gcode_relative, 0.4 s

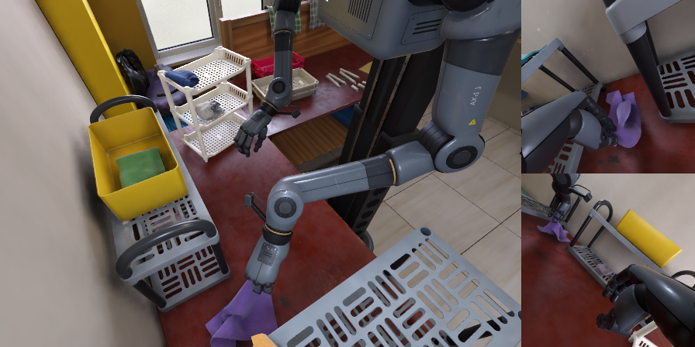R 337 -93 131, 28 12 -95, 86 41 31, 30, tips 17 23 124, 26 70 125, 6 70 124, -15 70 121. L 447 321 111, -1 0 -100, -70 -71 1, 0, tips 17 -35 125, 24 -52 125, 6 -52 125, -13 -47 121. Base. Camera 500 534 743, -19 -63 -75, -94 33 -3

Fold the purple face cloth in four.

T1 G91 G1 X0.0 Y0.0 Z0.0 A0.0 B0.0 C0.0 S30.3
T2 G91 G1 X-7.7 Y-8.6 Z18.2 A0.0 B0.0 C-2.8 S0.0
